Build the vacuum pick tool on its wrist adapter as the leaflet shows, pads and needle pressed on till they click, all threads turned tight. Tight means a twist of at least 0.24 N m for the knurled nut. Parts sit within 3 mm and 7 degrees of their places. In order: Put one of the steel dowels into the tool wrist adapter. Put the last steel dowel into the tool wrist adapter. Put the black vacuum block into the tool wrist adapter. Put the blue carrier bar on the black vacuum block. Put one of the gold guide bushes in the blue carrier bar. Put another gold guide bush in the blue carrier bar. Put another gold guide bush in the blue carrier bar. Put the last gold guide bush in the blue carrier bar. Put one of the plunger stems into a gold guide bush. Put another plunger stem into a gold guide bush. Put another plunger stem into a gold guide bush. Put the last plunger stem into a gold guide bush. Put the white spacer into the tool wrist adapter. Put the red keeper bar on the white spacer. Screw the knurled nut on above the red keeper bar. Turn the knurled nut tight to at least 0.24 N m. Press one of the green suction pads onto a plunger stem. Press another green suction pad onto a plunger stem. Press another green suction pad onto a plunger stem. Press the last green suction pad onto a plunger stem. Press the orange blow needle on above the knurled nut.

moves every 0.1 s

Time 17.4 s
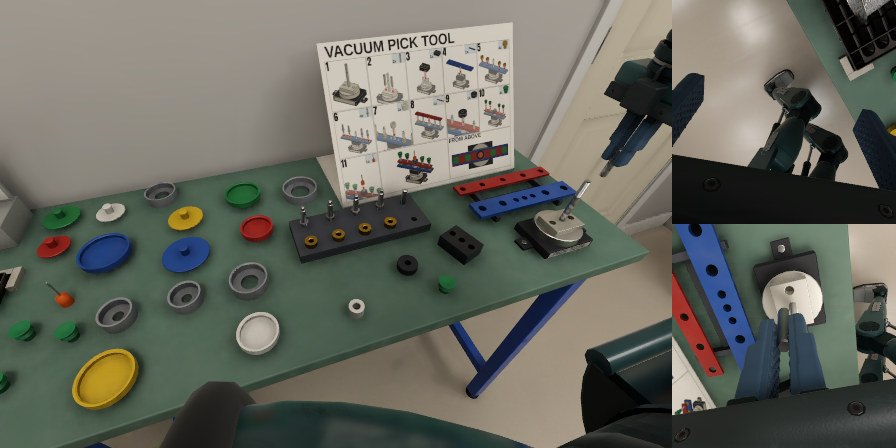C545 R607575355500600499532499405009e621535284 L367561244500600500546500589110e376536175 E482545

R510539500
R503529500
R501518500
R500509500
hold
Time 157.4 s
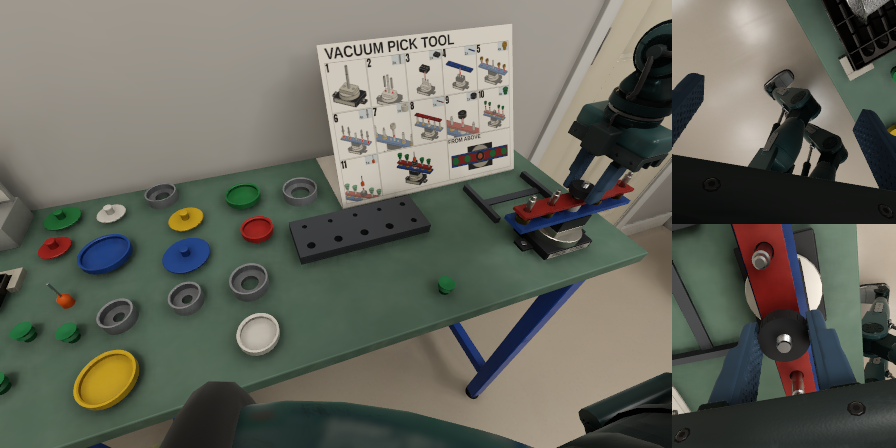C545 R598587352501600499532499405033e622538282 L367562244500600500546500589110e376536175 E482545

R499502501
R499502501
R499503500
hold
R499504500
hold
R500503501
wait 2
R500504500
hold
R500504501
R501503501
R500503499
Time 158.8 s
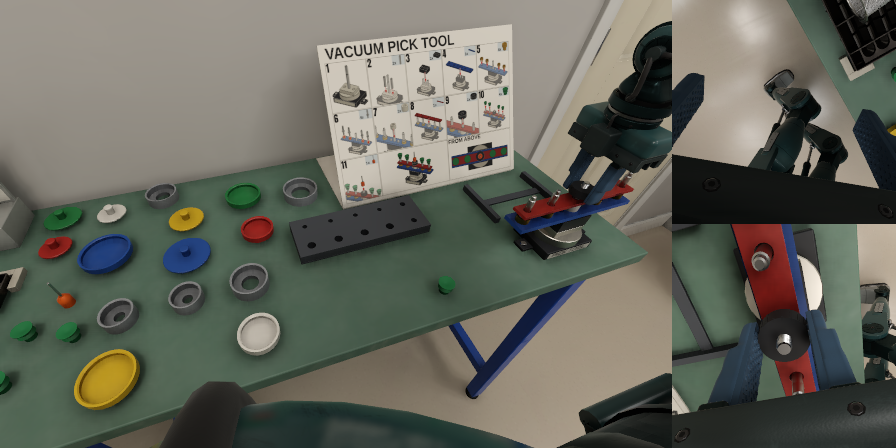C545 R598587352501600499532499405033e623538282 L367562244500600500546500589110e376536175 E482545

R500504500
R499504500
hold
R499503501
hold
R500504502
hold
R500503502
R501503501
R502503501
hold
R502504501
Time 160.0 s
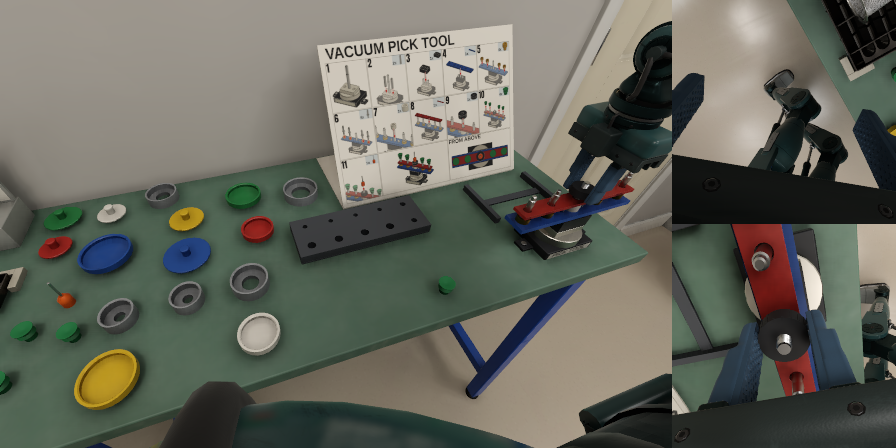C545 R598587352501600499532499405033e623538282 L367562244500600500546500589110e376536175 E482545

R502504499
hold
R501504499
R501503498
R500504498
hold
R499503497
R498503498
hold
R497504499
hold
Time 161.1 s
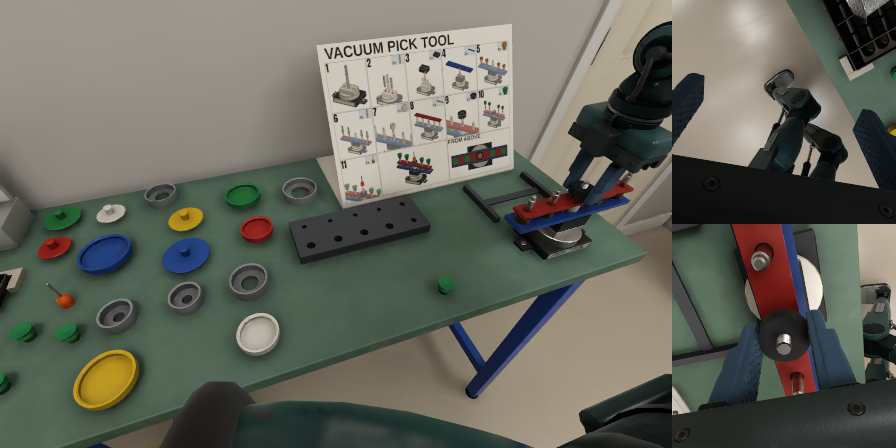C545 R598587352501600500532499405033e623538281 L367562244500600500546500589110e376536175 E482545

R496503500
hold
R497503501
R497503502
R497503503
hold
R498504504
R499503504
R500503504
R501503502
R501504501
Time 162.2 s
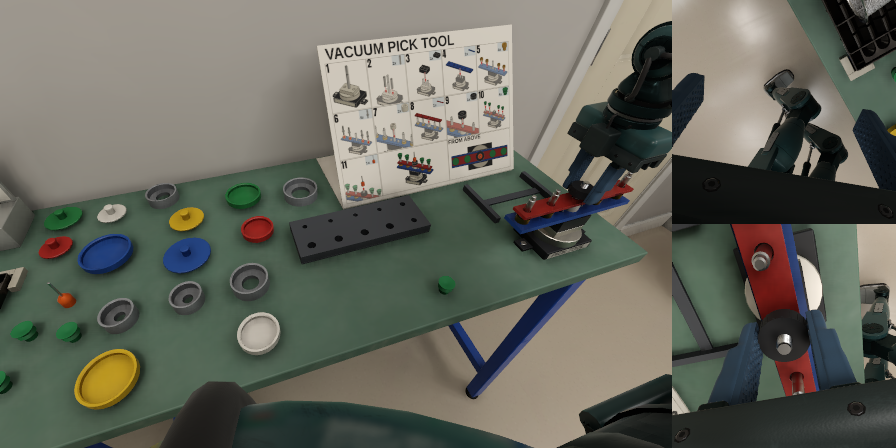C545 R598587352501600499532499405033e623538282 L367562244500600500546500589110e376536176 E482545

R501504500
R501503499500501501500
R501503498
R501504498
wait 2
R502503498
R502503497
R503504496
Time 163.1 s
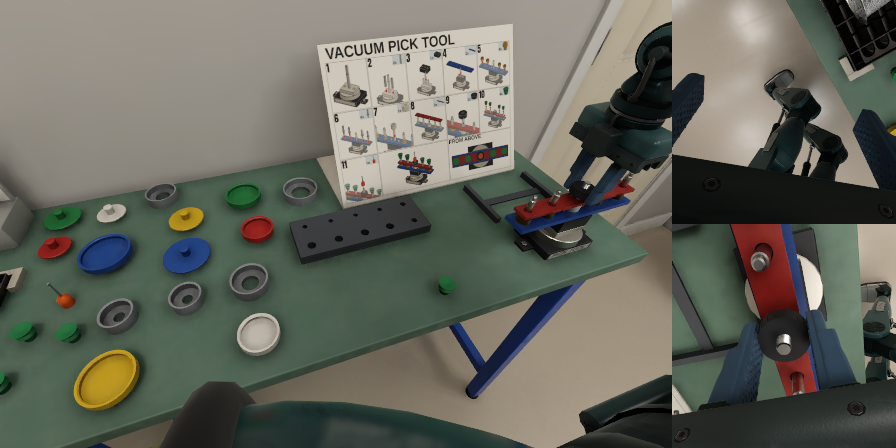C545 R598587352500600499532499405033e623538281 L367562244500600500546500589110e376536175 E482545

R503504495
R503503494
hold
R502504496
R502505497499500499500
R502505498
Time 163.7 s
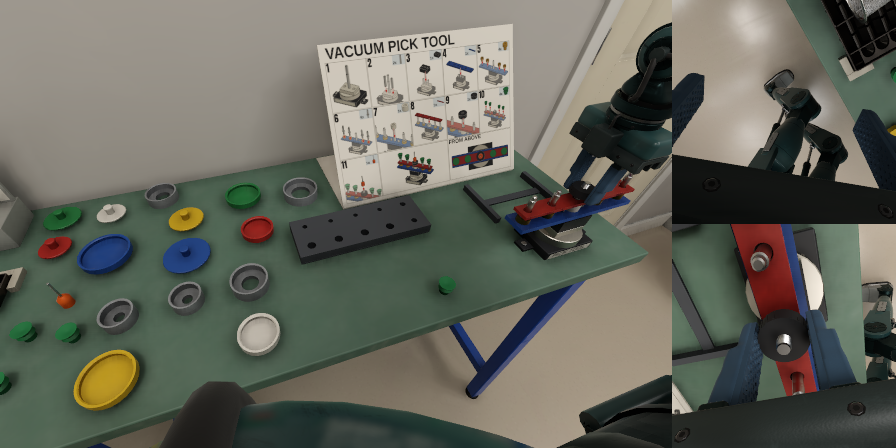C545 R598587352500600500532500405033e623538281 L367562244500600500546500589110e376536175 E482545

R502506499
R502505497
R502504496
R502502494
R501502493
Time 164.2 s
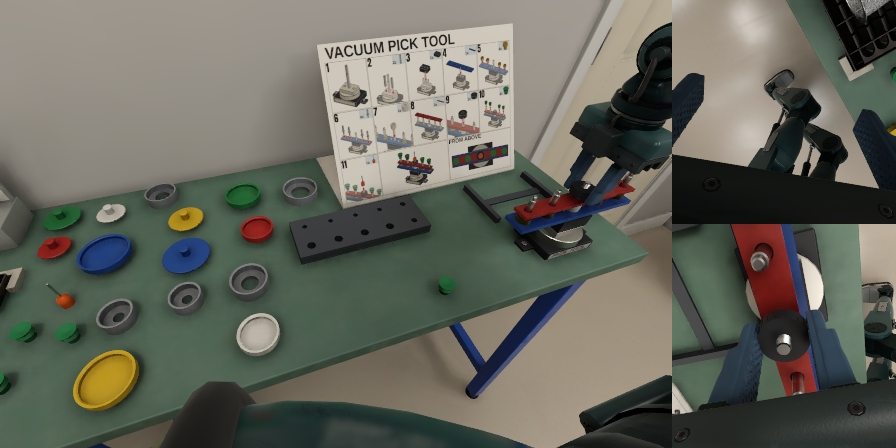C545 R598587352501600500532500405033e623538280 L367562244500600500546500589110e376536175 E482545

R500503492
R500503493
R500504495
R500504498
R501504500498501500500
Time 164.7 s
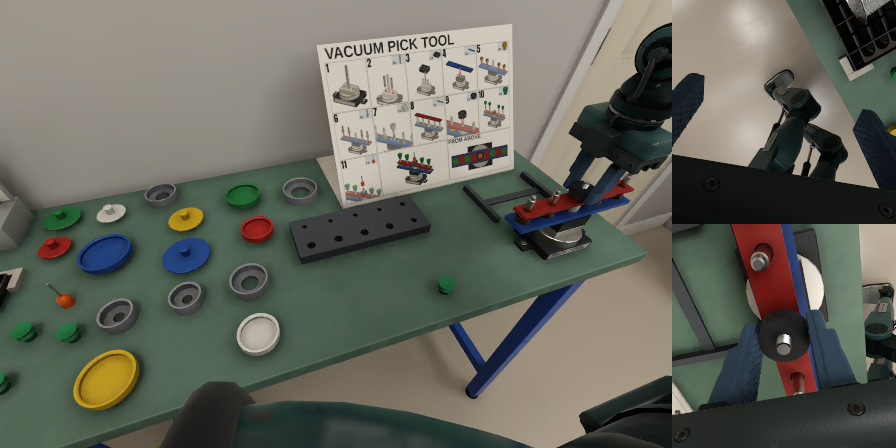C545 R598587352501600501531500405033e623538281 L367562244500600500546500589110e376536175 E482545

R502504502
R502504503
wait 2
R502504502
R501504501
hold
R500504502
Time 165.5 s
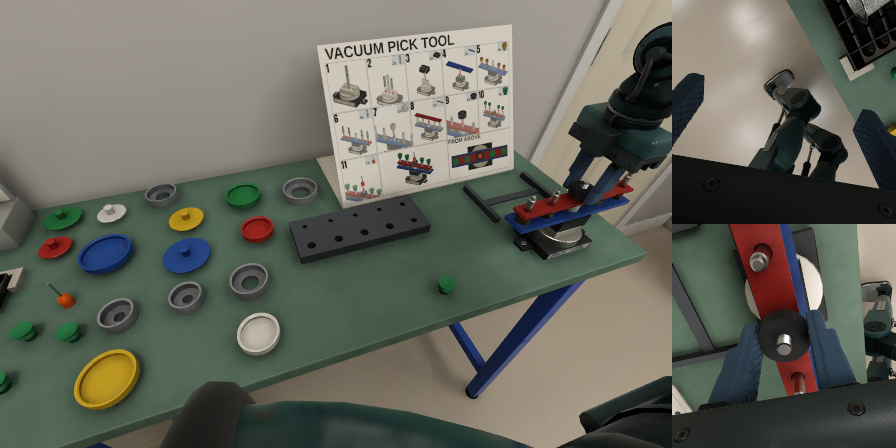C545 R598587352501600499531499405033e623538282 L367562244500600500546500589110e376536176 E482545

hold
R498504502
hold
R497504503
R495504504
hold
R495504503500500500500
R497504501
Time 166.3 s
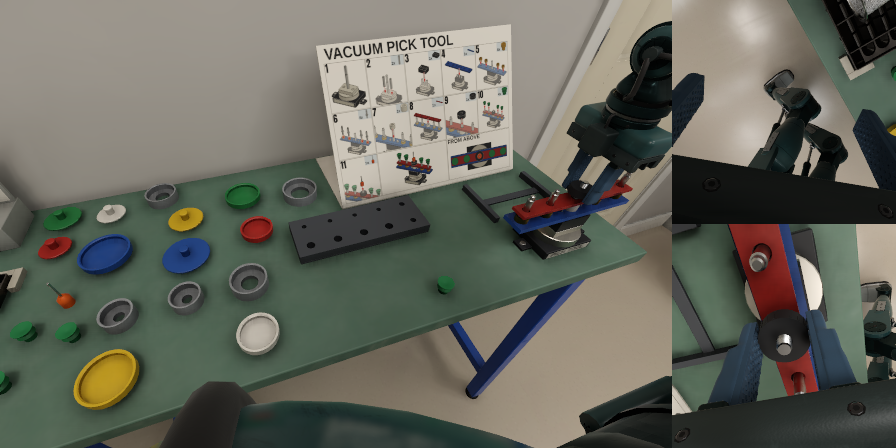C545 R598587352501600499530499405033e622538282 L367562244500600500546500589110e376536176 E482545

R498504500
R498504500
R499504500
R498504500
R497502501
R496501503
R495501504
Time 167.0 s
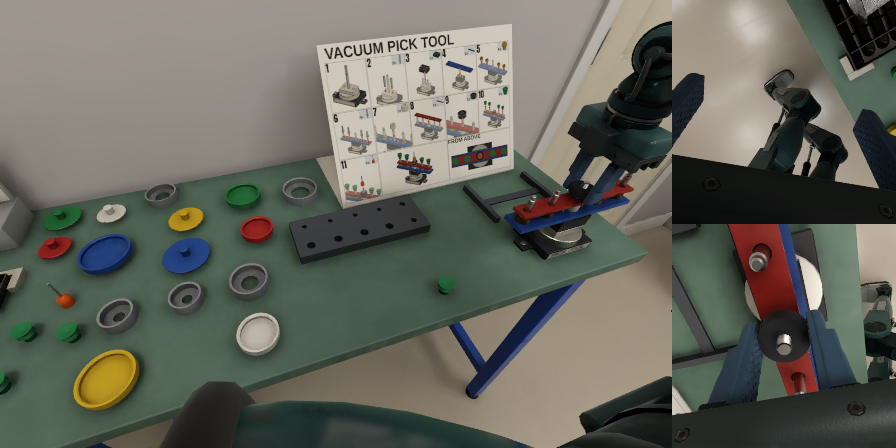C545 R598587352501600499530499405033e622538282 L367562244500600500546500589110e376536175 E482545

R494501505
R494502505
R496503505
R497503503
R499503502500499500500
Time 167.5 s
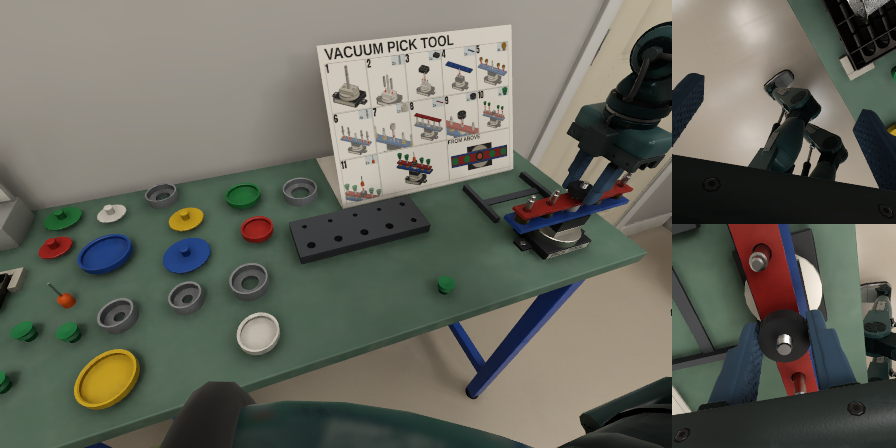C545 R598587352502600499530498405033e622538282 L367562244500600500546500589110e376536176 E482545

R500503500
R501503499
R502504498
hold
R502503498500500500500
hold
R502504499
hold
R503504499
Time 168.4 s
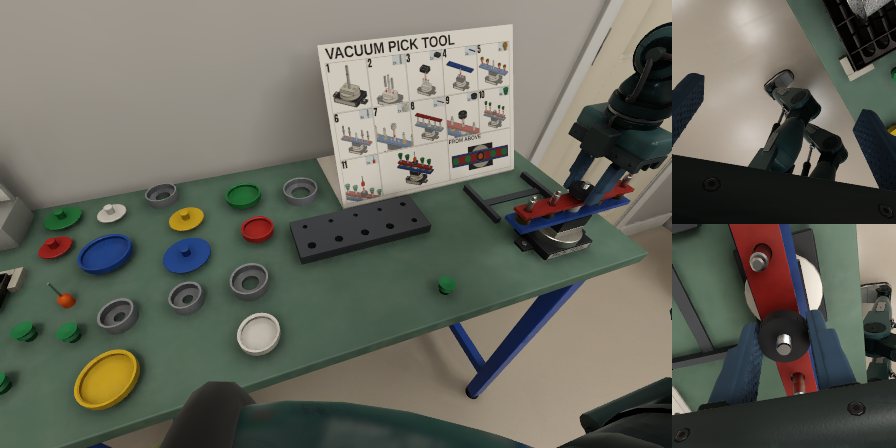C545 R598587352501600499531499405033e623538281 L367562244500600500546500589110e376536175 E482545

R504504499
R504504500
R505504501500501500500
R506504501
R508504502
hold
R509504503
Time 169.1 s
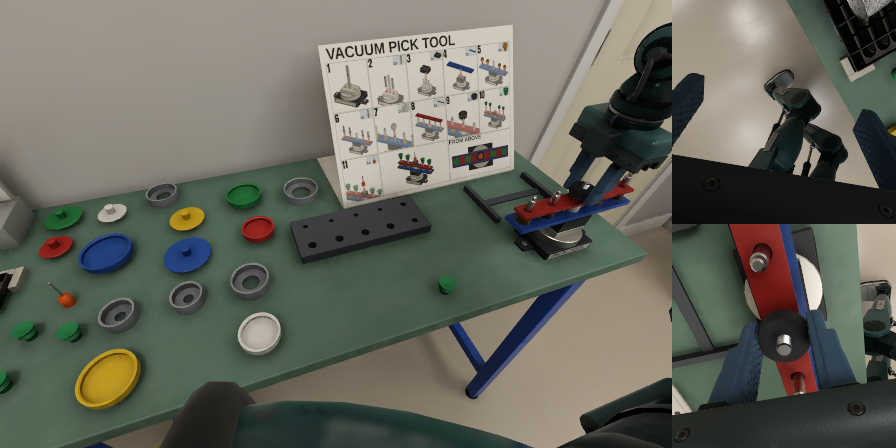C545 R599587352500600499531499405033e623538282 L367562244500600500546500589110e376536176 E482545

R507504502
R505504501
R503505500
R502505499
R500504498
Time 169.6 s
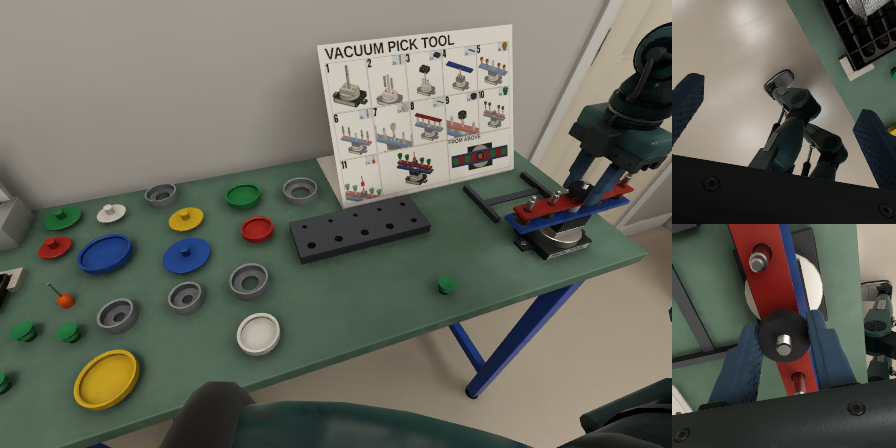C545 R598587352501600499530499405033e623538281 L367562244500600500546500589110e376536175 E482545

hold
R499504498
hold
R500504499500499500500
R500503499
R500503498
R501504498
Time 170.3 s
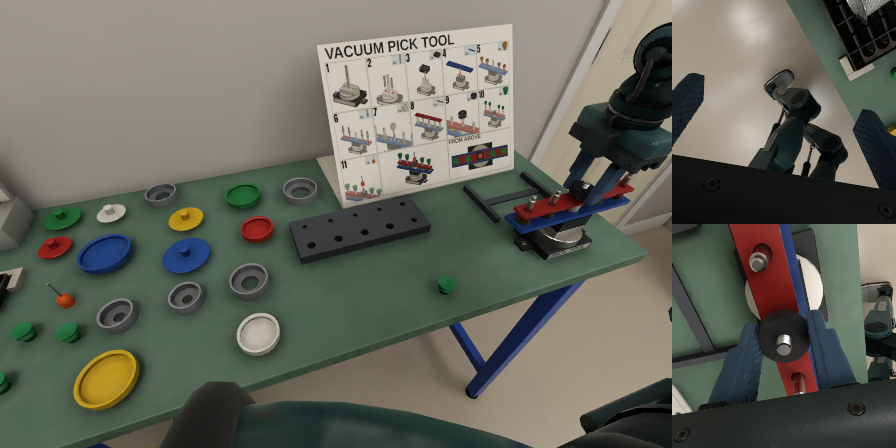C545 R598587352501600500530499405033e623538281 L367562244500600500546500589110e376536175 E482545

R502504498
R502503497
R503503496
R504503496
R505504495
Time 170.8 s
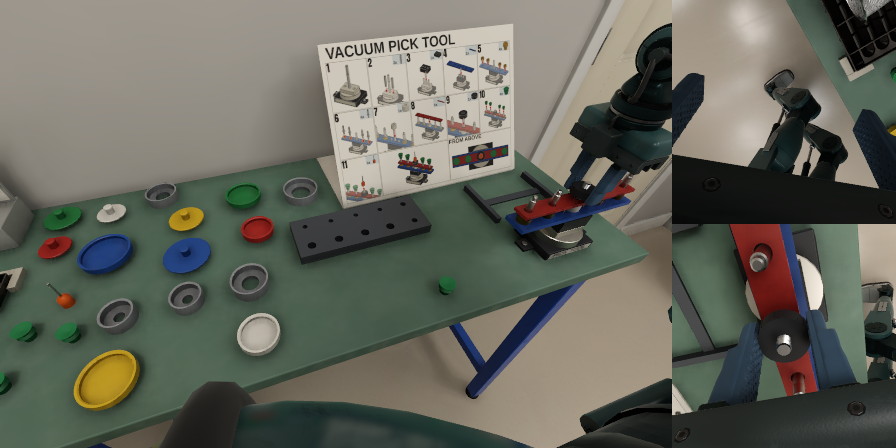C545 R598587352501600500531500405033e623538280 L367562244500600500546500589110e376536175 E482545

R506504493
hold
R505504495
R504504497498501499500
R503504499
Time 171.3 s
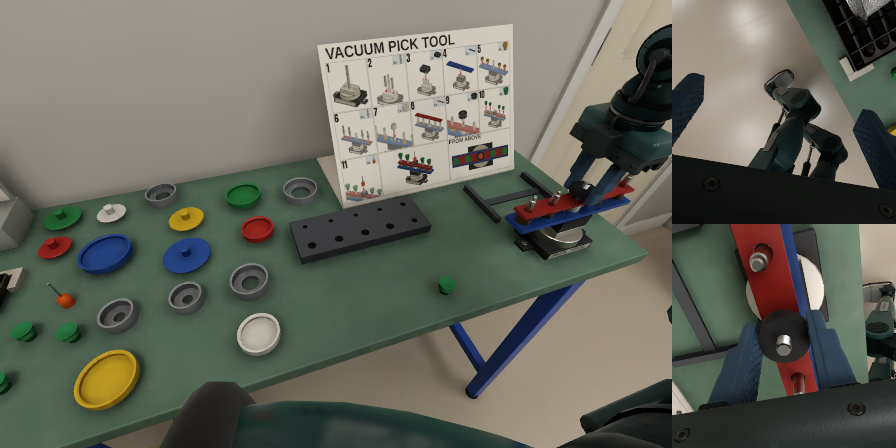C545 R598587352501600501531501405033e623538280 L367562244500600500546500589110e376536175 E482545

R503504500
R502504501
R501504502
hold
R500504502
R500504501
R500504501499499500500
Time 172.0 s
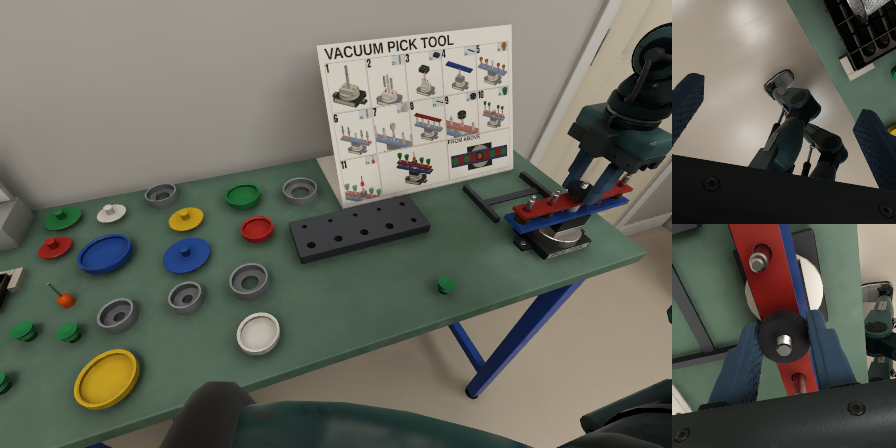C545 R598587352501600500530499405033e623538282 L367562244500600500546500589110e376536176 E482545

hold
R500504500
R500504499
R499504498
hold
R498504496
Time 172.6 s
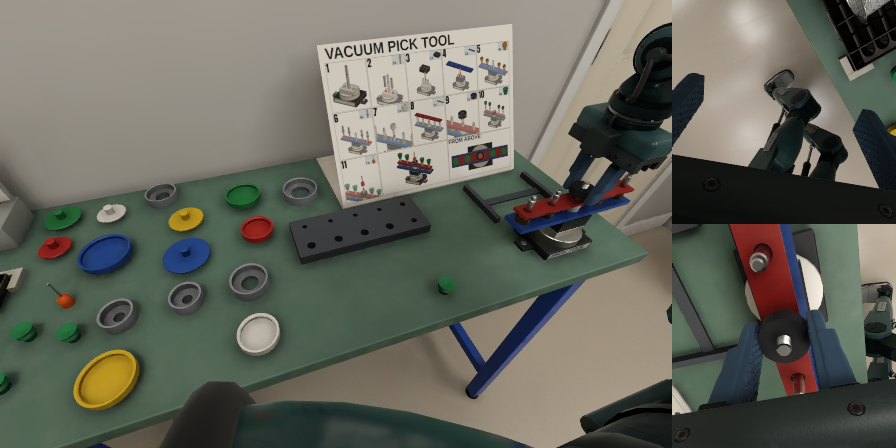C545 R598587352501600500531499405033e623538281 L367562244500600500546500589110e376536175 E482545

R497504495
R497503494
hold
R498504496
R499504498
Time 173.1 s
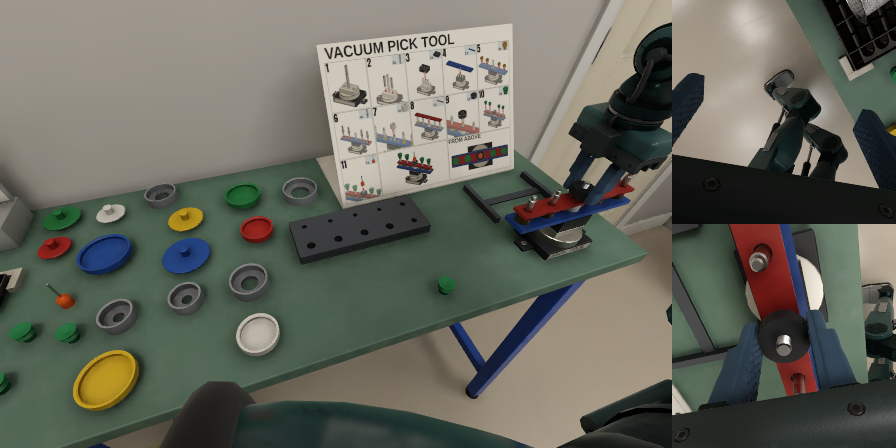C545 R598587352501600500531500405033e623538281 L367562244500600500546500589110e376536175 E482545

R501503500499500500500
R502504501
R503504502
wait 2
R502504501
hold
R502504501499501500500
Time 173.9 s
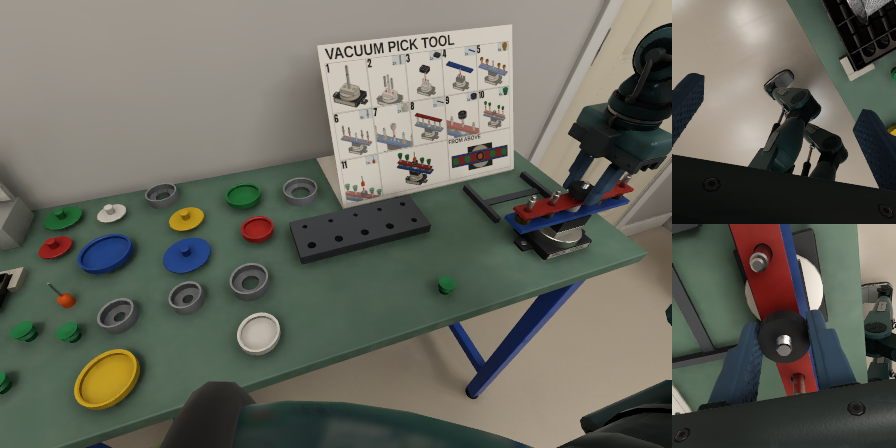C545 R598587352501600500531499405033e623538282 L367562244500600500546500589110e376536175 E482545

R501504501
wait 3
R501505501
hold
R501506501
hold
hold
R501506501500506500500
R501506501500514500500
